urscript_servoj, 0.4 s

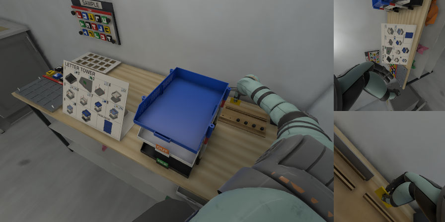R joints 7 63 -1 58 55 -60 63, 368 -735 85, 0 0 -100, 48 -88 0, 0, tips 13 32 104, 18 46 105, 2 44 104. L joints 68 76 -48 122 81 -79 14, 507 243 396, 55 44 -71, -53 84 11, 28, tips 13 -19 105, 18 -59 106, 3 -59 105. Torso joints 358. Base. Head -34 46. Camera 74 -47 668, 55 -39 -74, -56 -83 2
servoj([0.1205, 1.1053, -0.0162, 1.0122, 0.9522, -1.0472, 1.0936]) # right
rq_move(254) # right
set_thumb([0.013, 0.032, 0.104]) # right
set_index([0.018, 0.046, 0.105]) # right
set_middle([0.002, 0.044, 0.104]) # right
servoj([1.1845, 1.3308, -0.8452, 2.1291, 1.4162, -1.3779, 0.2481]) # left
rq_move(167) # left
set_thumb([0.013, -0.019, 0.105]) # left
set_index([0.018, -0.059, 0.106]) # left
set_middle([0.003, -0.059, 0.105]) # left
set_torso([0.358])
set_base([0.000, 0.000, 0.0000])
set_head([-0.5999, 0.8004])

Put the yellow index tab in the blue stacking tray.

servoj([0.0941, 1.2327, 0.0608, 1.2173, 1.1108, -1.2758, 1.1501]) # right
set_thumb([0.012, 0.038, 0.102]) # right
set_index([0.017, 0.044, 0.104]) # right
set_middle([0.003, 0.040, 0.102]) # right
rq_move(166) # left
set_index([0.018, -0.059, 0.105]) # left
set_base([0.000, 0.000, 0.0003])
set_head([-0.5993, 0.7990])
